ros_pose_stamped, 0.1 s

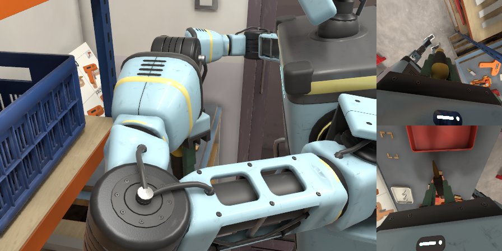R 443 -453 971, -1 0 -100, -97 -26 1, 19. L 288 146 1154, -4 1 -100, 72 -70 -3, 29. Base. Camera 185 719 1571, 14 -86 -49, -99 -16 0
right_pose: {position: {x: 0.4427, y: -0.4533, z: 0.9708}, orientation: {x: 0.793, y: -0.610, z: -0.004, w: 0.002}}
right_gripper: {position: 0.0190}
left_pose: {position: {x: 0.2880, y: 0.1459, z: 1.1537}, orientation: {x: -0.921, y: -0.389, z: 0.014, w: 0.012}}
left_gripper: {position: 0.0292}
base: {forward: 0.0000, left: 0.0000, turn_left: 0.000}

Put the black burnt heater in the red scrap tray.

right_pose: {position: {x: 0.4412, y: -0.4802, z: 0.9708}, orientation: {x: 0.865, y: -0.501, z: -0.004, w: 0.003}}
right_gripper: {position: 0.0115}
left_pose: {position: {x: 0.2880, y: 0.1458, z: 1.1541}, orientation: {x: -0.921, y: -0.389, z: 0.014, w: 0.012}}
left_gripper: {position: 0.0001}
base: {forward: -0.0001, left: -0.0002, turn_left: 0.000}
